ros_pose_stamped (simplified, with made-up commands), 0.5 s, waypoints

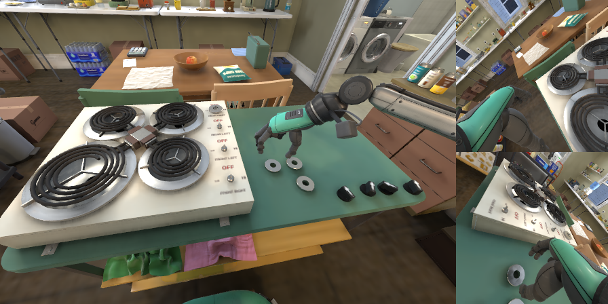R 484 -214 861, 1 -1 -100, 46 89 0, 60, tips 15 9 124, 24 84 126, 6 85 125, -10 40 66, -21 39 60. L 516 380 1024, 0 0 -100, -100 0 0, 96, tips 15 12 123, 21 -106 124, 4 -106 125, -13 -107 122, -28 -104 102. Base. Head -10 33. Camera 192 -16 1193, 67 -14 -73, -17 -98 4
right_pose: {position: {x: 0.4837, y: -0.2144, z: 0.8607}, orientation: {x: 0.234, y: 0.972, z: -0.002, w: 0.005}}
right_gripper: {position: 0.0604}
right_thumb: {thumb_x: 0.0145, thumb_y: 0.0090, thumb_z: 0.1243}
right_index: {index_x: 0.0239, index_y: 0.0843, index_z: 0.1257}
right_middle: {middle_x: 0.0062, middle_y: 0.0845, middle_z: 0.1249}
right_ring: {ring_x: -0.0098, ring_y: 0.0398, ring_z: 0.0660}
right_little: {little_x: -0.0215, little_y: 0.0387, little_z: 0.0596}
left_pose: {position: {x: 0.5164, y: 0.3797, z: 1.0242}, orientation: {x: 0.707, y: -0.707, z: -0.001, w: 0.001}}
left_gripper: {position: 0.0960}
left_thumb: {thumb_x: 0.0150, thumb_y: 0.0120, thumb_z: 0.1231}
left_index: {index_x: 0.0211, index_y: -0.1057, index_z: 0.1242}
left_middle: {middle_x: 0.0040, middle_y: -0.1062, middle_z: 0.1253}
left_ring: {ring_x: -0.0125, ring_y: -0.1069, ring_z: 0.1215}
left_little: {little_x: -0.0281, little_y: -0.1044, little_z: 0.1022}
base: {forward: 0.0000, left: 0.0000, turn_left: 0.000}
head: {pan: -0.174, tilt: 0.576}

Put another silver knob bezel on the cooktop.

right_pose: {position: {x: 0.4742, y: -0.2204, z: 0.8415}, orientation: {x: 0.231, y: 0.973, z: 0.000, w: 0.002}}
right_gripper: {position: 0.0606}
right_thumb: {thumb_x: 0.0146, thumb_y: 0.0084, thumb_z: 0.1243}
right_index: {index_x: 0.0239, index_y: 0.0846, index_z: 0.1256}
right_middle: {middle_x: 0.0064, middle_y: 0.0846, middle_z: 0.1249}
right_ring: {ring_x: -0.0099, ring_y: 0.0404, ring_z: 0.0651}
right_little: {little_x: -0.0210, little_y: 0.0392, little_z: 0.0593}
left_pose: {position: {x: 0.5167, y: 0.3799, z: 1.0239}, orientation: {x: 0.707, y: -0.707, z: -0.001, w: 0.001}}
base: {forward: 0.0000, left: -0.0001, turn_left: 0.000}
